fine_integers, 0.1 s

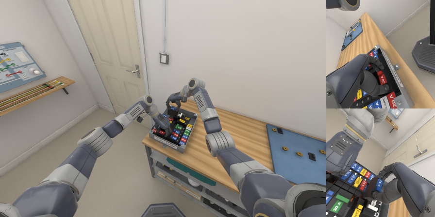R 655 -100 164, 0 0 -100, 51 86 0, 39, tips 15 19 125, 24 72 126, 6 72 125, -10 43 56, -22 42 51. L 523 -21 78, -1 -1 -100, 51 86 -1, 45, tips 14 -15 125, 24 -74 126, 6 -74 126, -10 -43 57, -22 -41 51. Base. Head -3 43. Camera 119 -4 672, 73 -4 -68, -5 -100 0
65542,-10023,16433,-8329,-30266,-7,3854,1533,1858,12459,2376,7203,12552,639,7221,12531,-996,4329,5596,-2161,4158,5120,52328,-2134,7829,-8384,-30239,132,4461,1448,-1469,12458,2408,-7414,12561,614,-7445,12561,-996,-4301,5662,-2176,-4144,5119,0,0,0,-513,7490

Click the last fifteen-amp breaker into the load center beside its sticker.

65506,-9880,16544,-8332,-30273,-38,2360,1735,4846,11560,2259,5701,12134,549,5820,12031,-1011,4370,5615,-2140,4091,5111,52274,-2146,8254,-8381,-30229,126,5570,1447,-1169,12458,2408,-8114,12561,614,-8147,12569,-996,-4301,5962,-2176,-4044,5519,-5,-11,3,-511,7491
